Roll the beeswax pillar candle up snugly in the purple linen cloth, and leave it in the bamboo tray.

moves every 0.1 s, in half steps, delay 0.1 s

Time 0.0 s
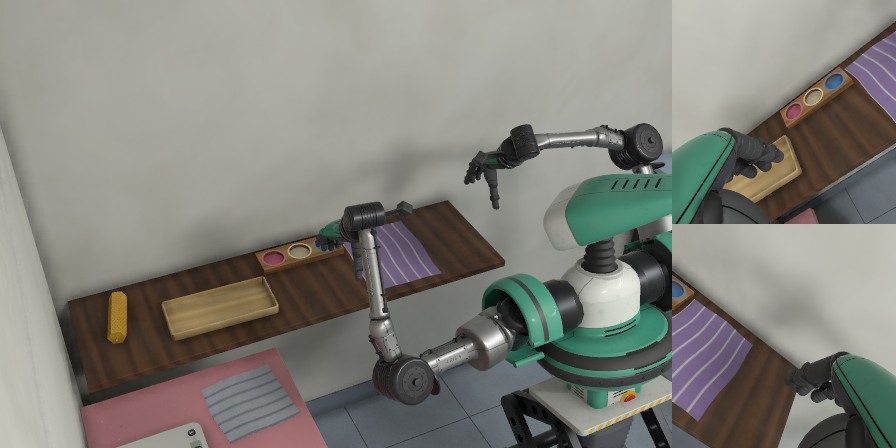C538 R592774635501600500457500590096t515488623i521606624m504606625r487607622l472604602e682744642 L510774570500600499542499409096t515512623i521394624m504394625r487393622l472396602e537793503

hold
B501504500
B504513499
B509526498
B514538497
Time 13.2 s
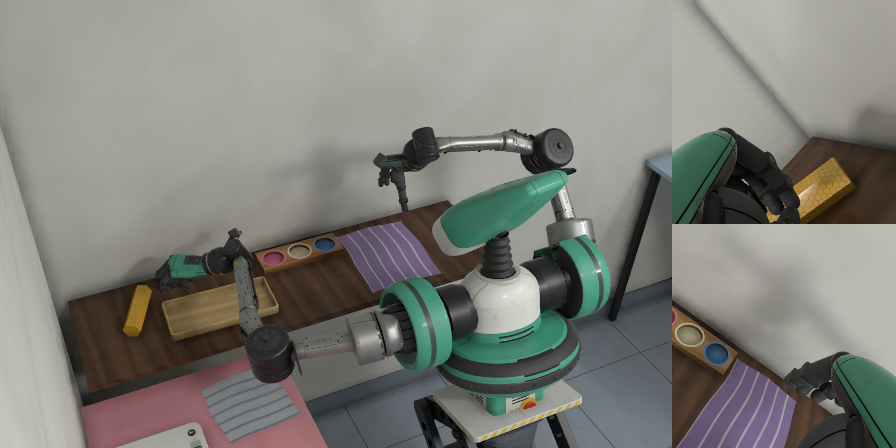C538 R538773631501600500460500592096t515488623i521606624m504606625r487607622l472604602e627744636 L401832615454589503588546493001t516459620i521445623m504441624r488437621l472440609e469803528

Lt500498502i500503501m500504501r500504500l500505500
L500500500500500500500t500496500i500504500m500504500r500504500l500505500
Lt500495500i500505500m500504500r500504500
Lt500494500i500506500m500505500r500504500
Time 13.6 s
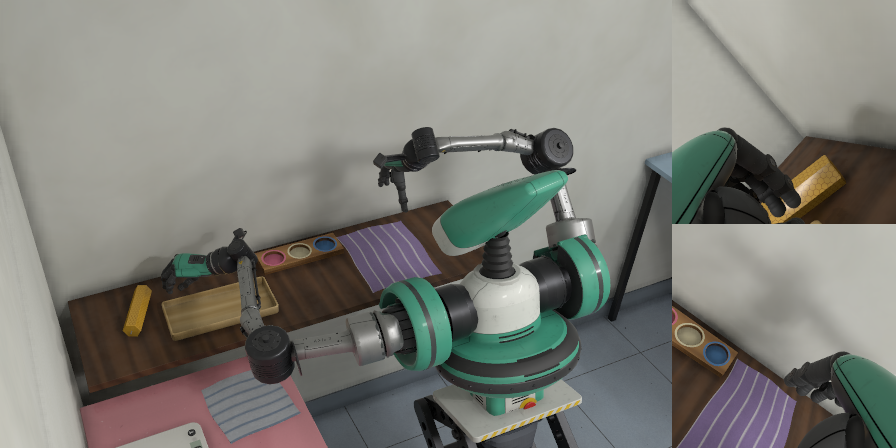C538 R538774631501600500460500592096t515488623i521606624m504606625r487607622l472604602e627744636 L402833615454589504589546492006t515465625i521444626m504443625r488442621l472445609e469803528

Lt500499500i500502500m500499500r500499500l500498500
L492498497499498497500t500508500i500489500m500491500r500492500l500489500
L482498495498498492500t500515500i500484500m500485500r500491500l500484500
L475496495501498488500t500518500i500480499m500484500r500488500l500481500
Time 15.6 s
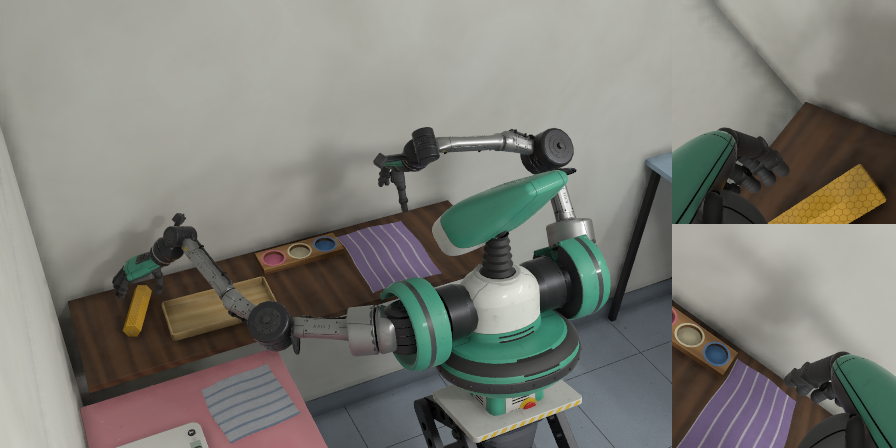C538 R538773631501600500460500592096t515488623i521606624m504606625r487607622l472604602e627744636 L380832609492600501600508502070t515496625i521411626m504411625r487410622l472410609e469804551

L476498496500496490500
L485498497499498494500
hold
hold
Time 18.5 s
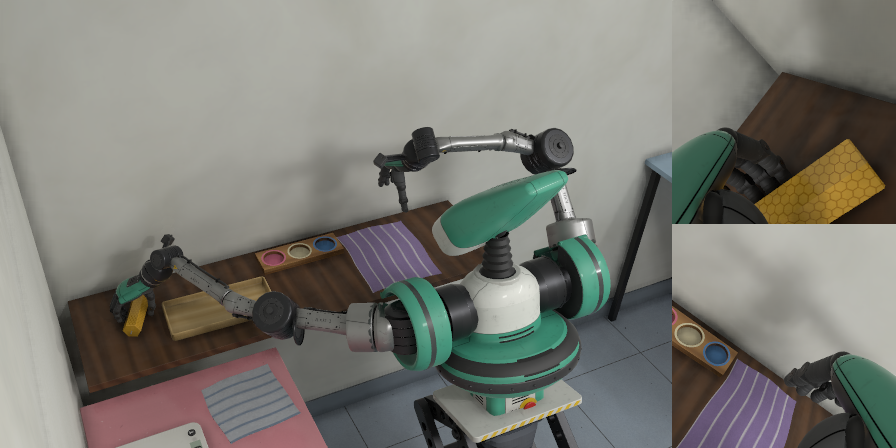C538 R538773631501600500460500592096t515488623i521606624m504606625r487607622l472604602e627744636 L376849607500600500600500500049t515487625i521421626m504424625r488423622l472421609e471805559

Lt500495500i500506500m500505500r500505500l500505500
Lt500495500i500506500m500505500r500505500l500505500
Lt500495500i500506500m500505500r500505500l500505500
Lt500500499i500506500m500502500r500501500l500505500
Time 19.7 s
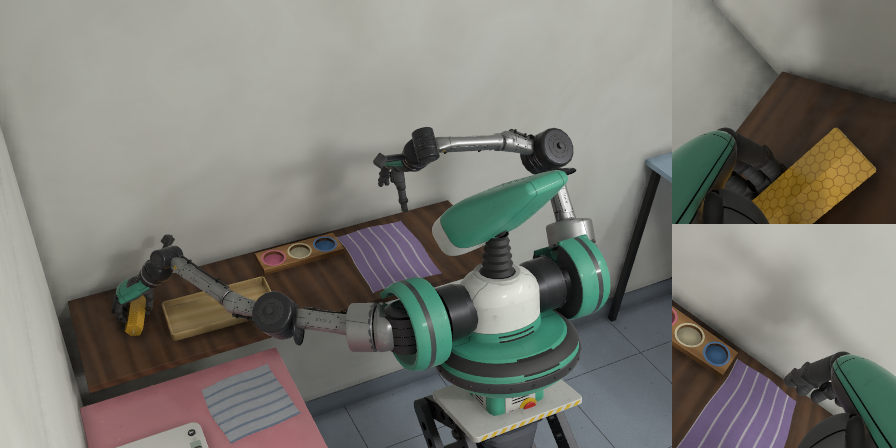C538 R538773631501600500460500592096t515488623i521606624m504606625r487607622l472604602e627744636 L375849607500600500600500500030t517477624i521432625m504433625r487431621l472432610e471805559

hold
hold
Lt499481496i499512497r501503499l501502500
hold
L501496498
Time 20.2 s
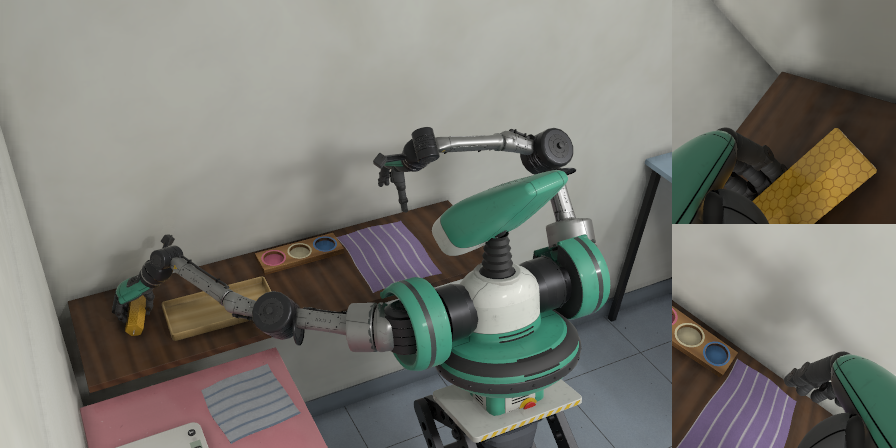C538 R538774631501600500460500592096t515488623i521606624m504606625r487607622l472604602e627744636 L375849607500600500600500500029t517477624i521433625m504434625r488432621l472433609e471805559

hold
hold
L502496501t498481495
hold
L500484500
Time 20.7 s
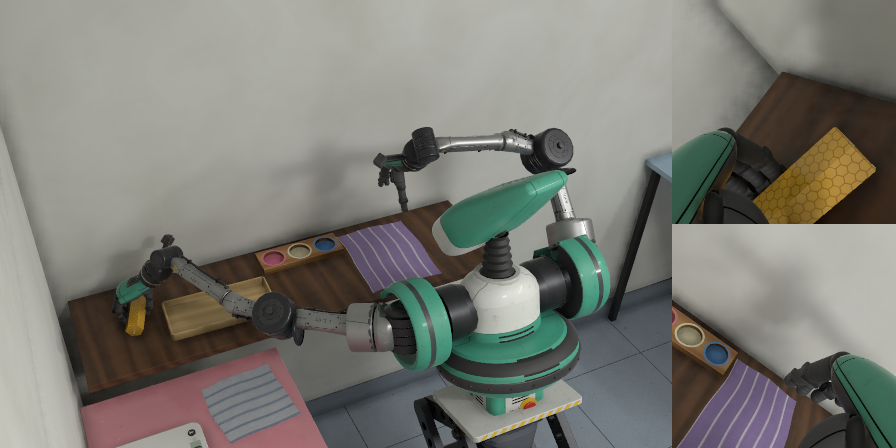C538 R538774631501600500460500592096t515488623i521606624m504606625r487607622l472604602e627744636 L376849607500600500600500500029t516477624i521433625m504434625r488432621l472433609e471805559

L501462498
L513444502500502500500
L532432510500506500500
L558444521500512500500e488504443
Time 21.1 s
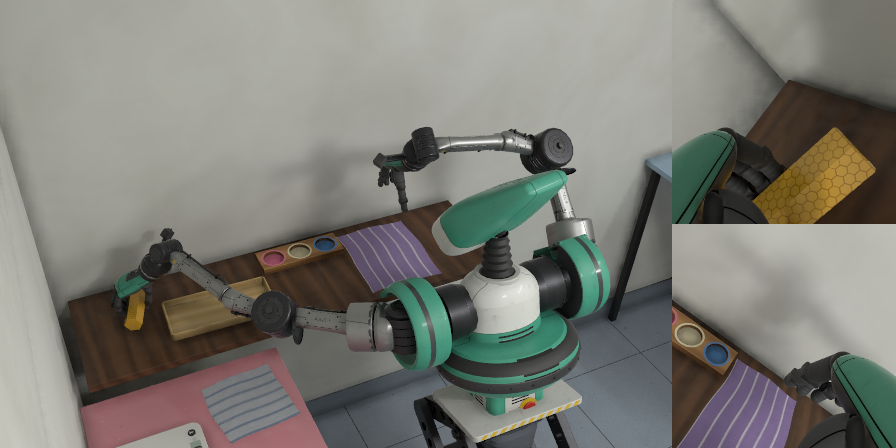C538 R538774631501600500460500592096t515488623i521606624m504606625r487607622l472604602e627744636 L376843608500600500600500499029t516477624i521433625m504434625r488432621l472433609e470804558

L586470530500520500500
L603494537498524499500
L609498539499524497500
L610498542501524498500t497482495l502502499
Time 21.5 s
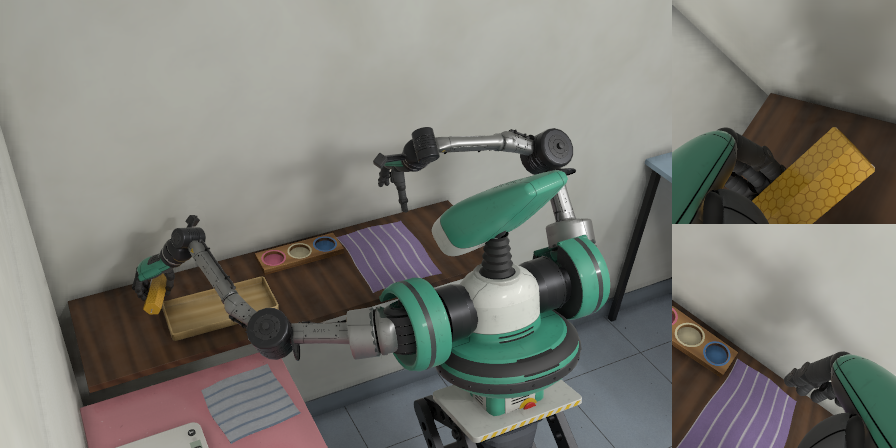C538 R538774631501600500460500592096t515488623i521606624m504606625r487607622l472604602e627744636 L392836614499600500599501487028t516477624i521433625m504434625r488432621l472433609e469806544

L611498540501524498500
L610498542499524497500
L610498542499524497500
L610498542499524497500i500510498m501506498l501501500
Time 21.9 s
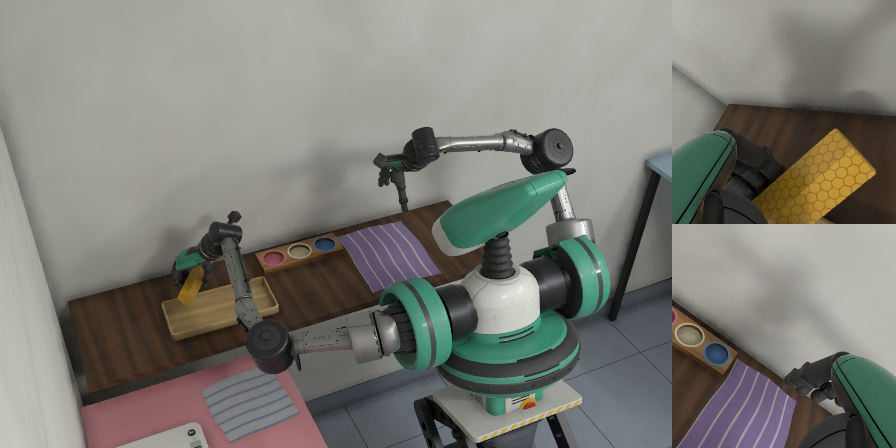C538 R538773631501600500460500592096t515488623i521606624m504606625r487607622l472604602e627744636 L418836624499600500595501468028t515477624i521434625m504434625r488432621l473433609e469807536

L608498541499522497500e501500503
L608498541501524498500
L610498542501524498500
L610500542499524497500
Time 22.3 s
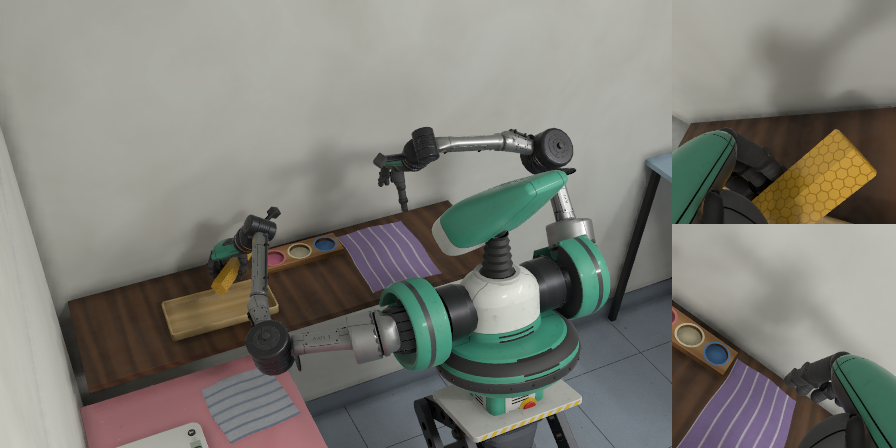C538 R538773631501600500460500592096t515488623i521606624m504606625r487607622l472604602e627744636 L438836631499600500589501454028t515477624i521434625m504434625r488432621l473432609e469807537

L609498543499524497500
L608498541501524498500
L608498541500522500500t500481496i500510497m500506497r499503499
L608496541500522500500
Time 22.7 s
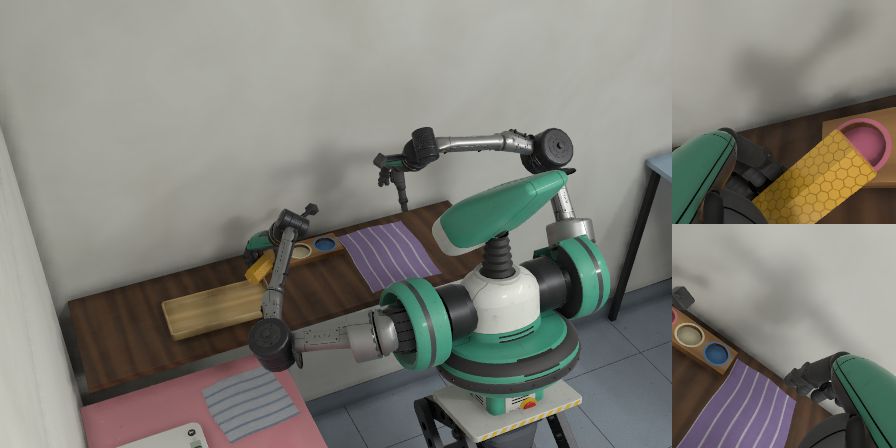C538 R538774631501600500460500592096t515488623i521606624m504606625r487607622l472604602e627744636 L461836640500600500580500439028t515477624i521434625m504434625r488432621l473432609e470812543

L608496541500524500500e511516554
L606498539500524500500e515512556
L606498539499524497500
L608498541499524497500
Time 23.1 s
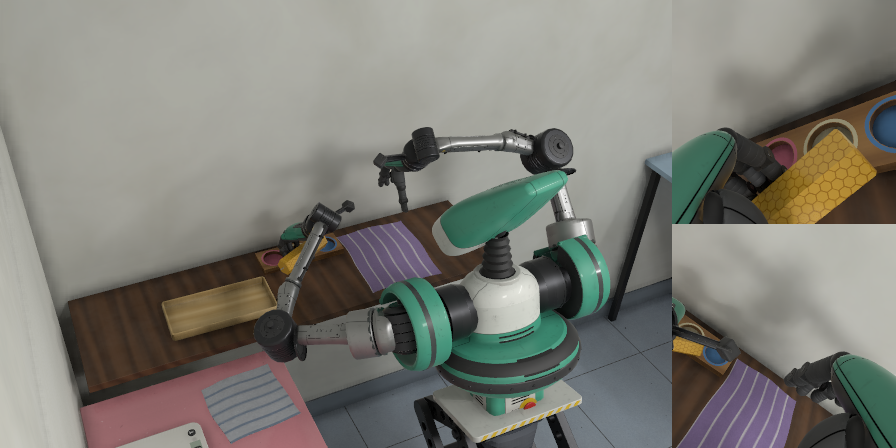C538 R538774631501600500460500592096t515488623i521606624m504606625r487607622l472604602e627744636 L484836649499600500568501427028t515477624i521434625m504435624r487432621l473432609e472816555

L608498541500524500500
L608498541500524500500
L608498541501524498500
L606498539501522498500e538502565
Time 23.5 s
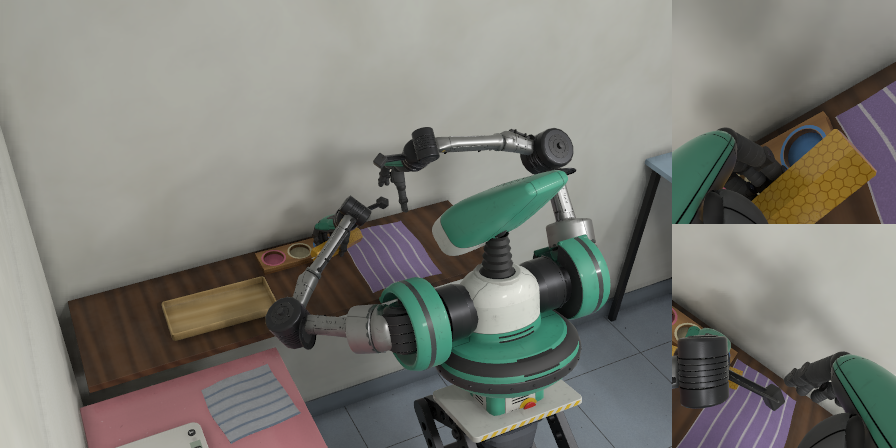C538 R538774631501600500460500592096t515488623i521606624m504606625r487607622l472604602e627744636 L506836658500600500554500416028t515477624i521434625m504435624r487432621l473432609e479819569

L606498539500522500500
L600504538500520500500
L591514534501514498500
L574522527503508499500
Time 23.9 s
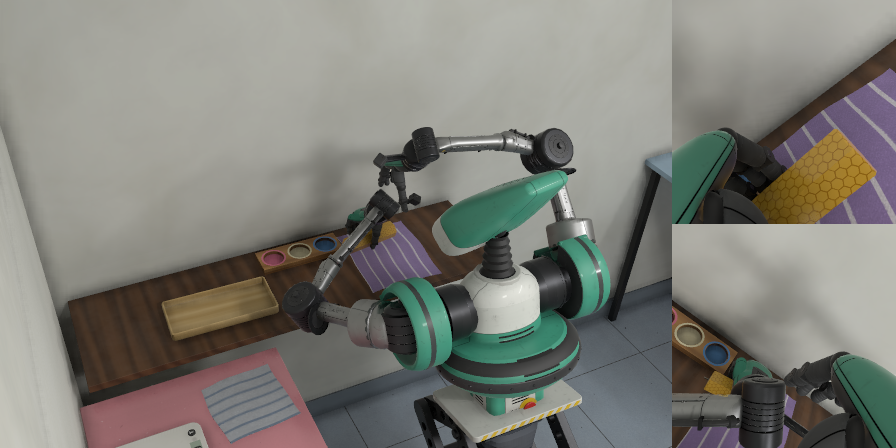C538 R538773631501600500460500592096t515488623i521606624m504606625r487607622l472604602e627744636 L531837668500600499539499408028t515477624i521434625m504435624r487432621l473432609e490821586

L555524519
L532518510
L514506505
hold
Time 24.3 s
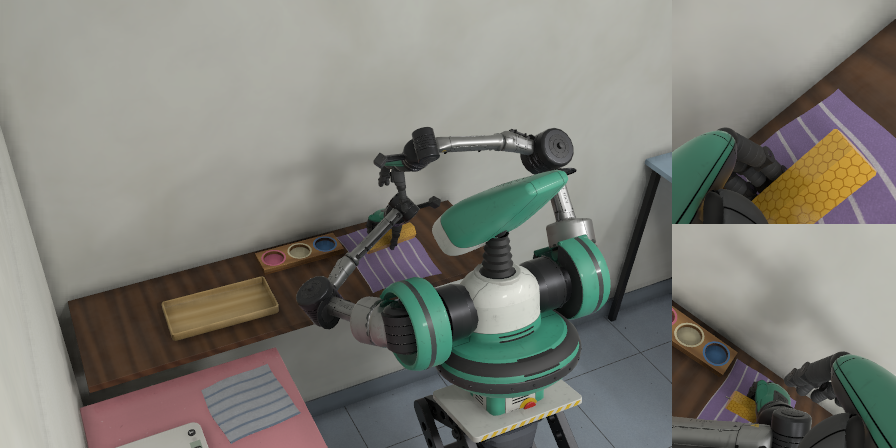C538 R538774631501600500460500592096t515488623i521606624m504606625r487607622l472604602e627744636 L541841671500600500537500407028t515477624i521434625m504435624r487432621l473432609e495822589

hold
L498498499
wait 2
L498498499t501481496i499509498r501503500l500501500
L498500499
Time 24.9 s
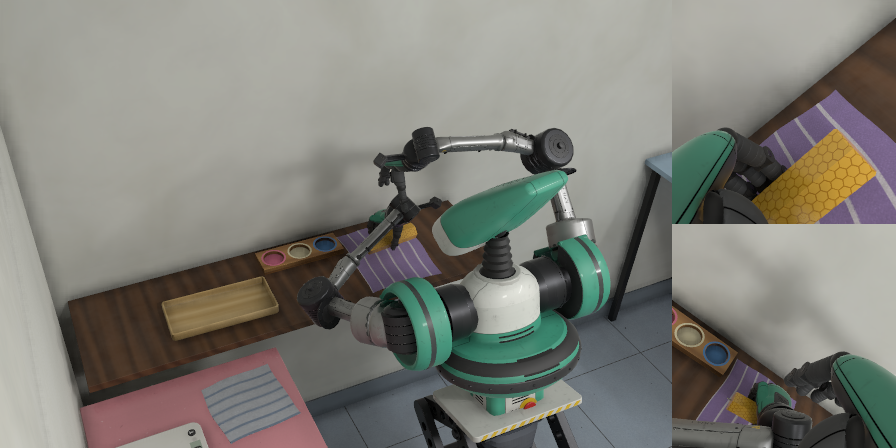C538 R538774631501600500460500592096t515488623i521606624m504606625r487607622l472604602e627744636 L541841671500600501537500407028t515477624i521434625m504435624r487432621l473432609e495823589

hold
hold
hold
L501508498500506500500t500482496i500510497r500504499l500502500
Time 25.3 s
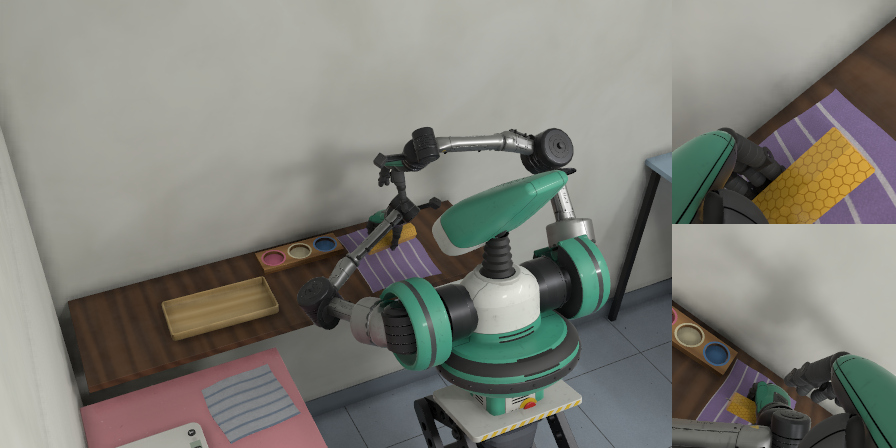C538 R538774631501600500460500592096t515488623i521606624m504606625r487607622l472604602e627744636 L541842671500600501537500407028t516477624i521434625m504434624r488433622l472432609e495823589

L501520498500510500500
L501528498499510502500
L500526500500508500500
L500520500l501503500e494502491
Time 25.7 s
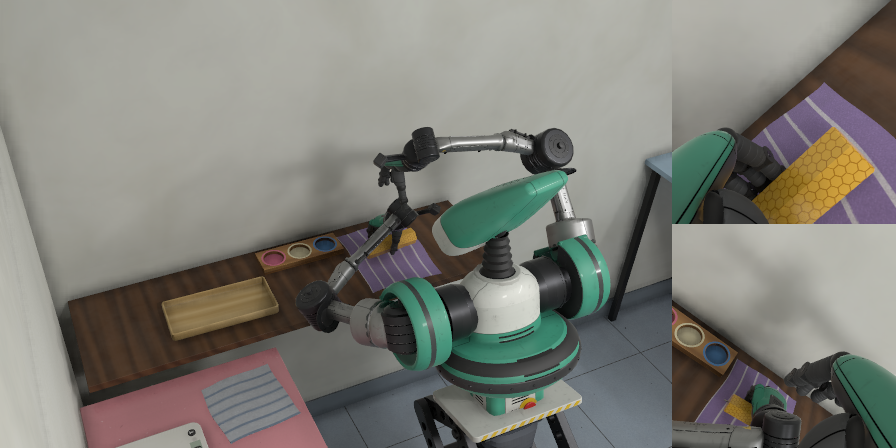C538 R538774631501600500460500592096t515488623i521606624m504606625r487607622l472604602e627744636 L541846671500600500531500405028t516477624i521434625m504435624r487433621l472433609e494824588

L500514500
L500506500
hold
hold
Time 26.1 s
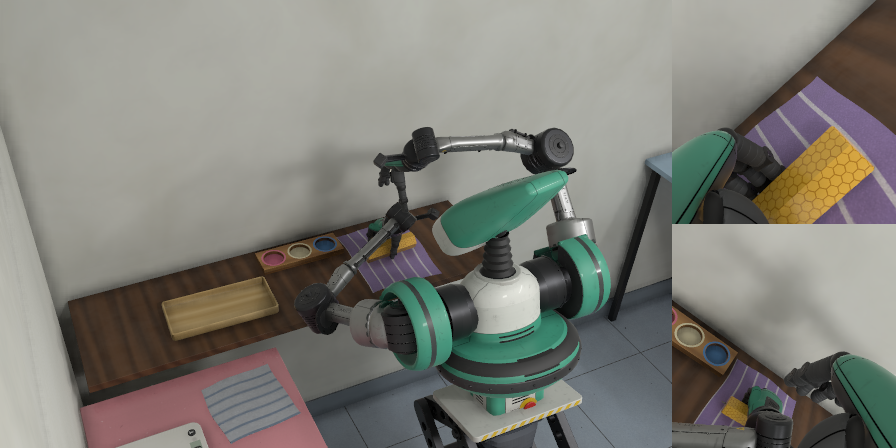C538 R538774631501600500460500592096t515488623i521606624m504606625r487607622l472604602e627744636 L541849671500600500530500405028t516477624i521434625m504435624r487434621l472434609e493825586

L501498498
hold
L501500498
L500502500
L500502500
hold
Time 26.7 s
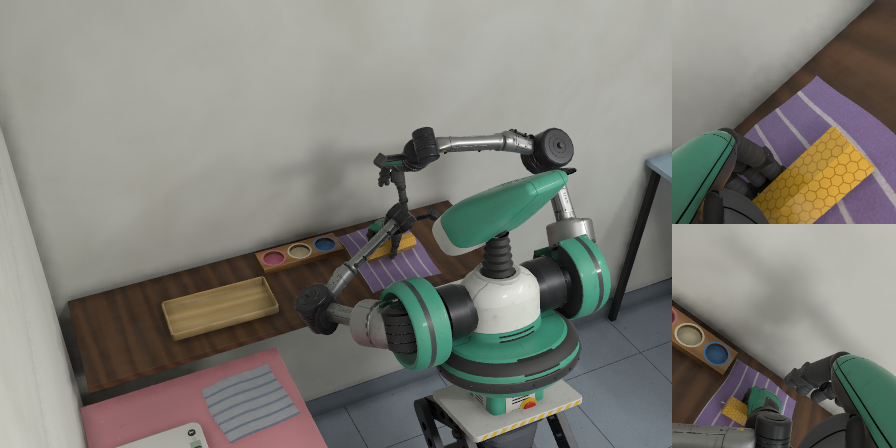C538 R538773631501600500460500592096t515488623i521606624m504606625r487607622l472604602e627744636 L541850671500600500530500405028t516477624i521434625m504435624r488434621l472434609e493825586

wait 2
L500500500t498486497i500507498m500504498l501502500
Lt499495499i500502499m500501499r500501500l500501500
Lt500501500i500499500m500499500r500499500l500499500
Lt500501500i500499500m500499500r500498500l500498500
Lt500502500i500498500m500498500r500497500l500498500
L501498498500500500500t500502500i500498500m500497500r500497500l500497500
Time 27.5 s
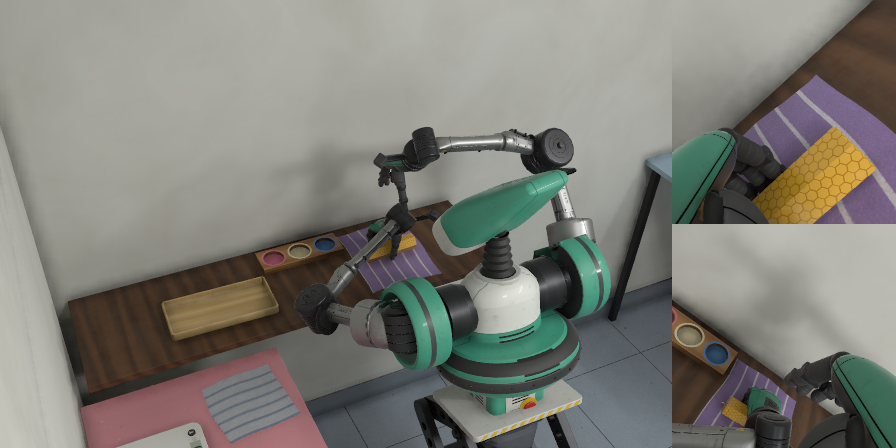C538 R538774631501600500460500592096t515488623i521606624m504606625r487607622l472604602e627744636 L541850671500600500530500405031t517479624i521433625m504434624r487433621l472433609e493825586

Lt500505500i500492500m500492500r500493500l500493500
Lt499511500i500485500m500485501r500487500l500484500
Lt499517500i500482500m500483501r500486500l500481500
Li500489500r500488500
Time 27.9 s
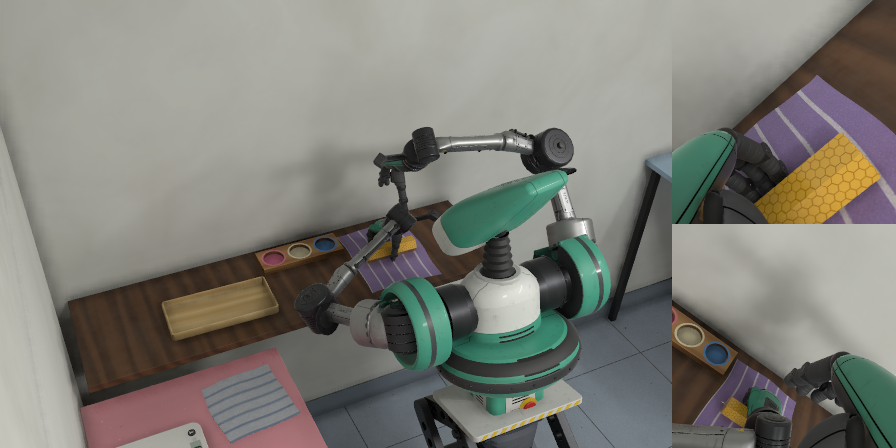C538 R538773631501600500460500592096t515488623i521606624m504606625r487607622l472604602e627744636 L541850671500600500530500405044t516485624i521425625m504426624r487426621l472425610e493825586

Lt499504500r500493500
Lt500497500l501500500
hold
hold
